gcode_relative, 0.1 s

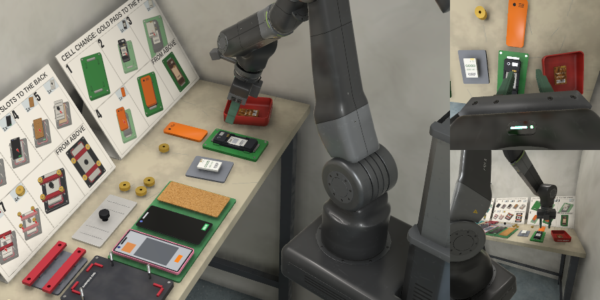R 498 -93 73, 26 14 -96, 47 -88 0, 46. Camera -565 1075 1144, 55 -58 -60, -74 -67 -3

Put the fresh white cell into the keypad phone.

G91 G1 X-7.8 Y23.8 Z0.4 A-0.2 B0.0 C-0.8 S45.9
